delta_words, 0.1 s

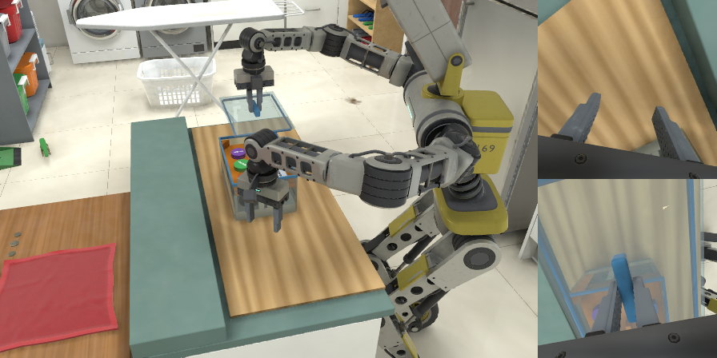R -53 663 1357, 0 100 1, 97 0 25, 16. L -24 741 905, 0 100 0, -86 0 52, 63. Base. Camera 871, -1 56 83, 100 2 0

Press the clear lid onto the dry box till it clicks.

R right 4 down 13 near 49 ccw 1 close 15 L right 0 tipaway 0 B500500500
